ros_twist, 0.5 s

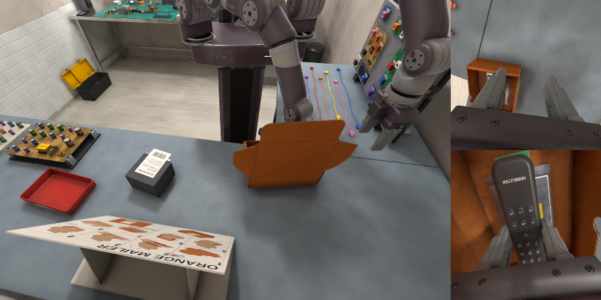R 443 101 60, 0 0 -100, -100 -2 0, 45. L 519 295 240, -1 0 -100, 100 2 -1, 58. Base. Camera 913 -120 659, -66 2 -75, 4 100 -2

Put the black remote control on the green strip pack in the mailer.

right_twist: {linear: {x: 0.000, y: 0.001, z: -0.018}, angular: {x: 0.00, y: 0.00, z: 0.00}}
right_gripper: {position: 0.039}
left_twist: {linear: {x: 0.000, y: 0.000, z: 0.000}, angular: {x: 0.00, y: 0.00, z: 0.00}}
left_gripper: {position: 0.058}
cmd_vel: {linear: {x: 0.000, y: 0.000}, angular: {z: 0.000}}
